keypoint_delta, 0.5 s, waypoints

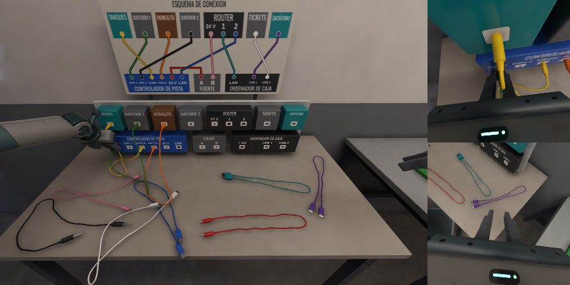R 548 342 373, -33 82 47, 82 0 58, 30. L -472 519 675, -1 82 57, 100 0 0, 14. Base. Head 0 36. Camera 589, 0 59 81, 100 0 0

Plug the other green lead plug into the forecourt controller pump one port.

R500501502499500500499500500 L499501511487497505514497505 B500500500
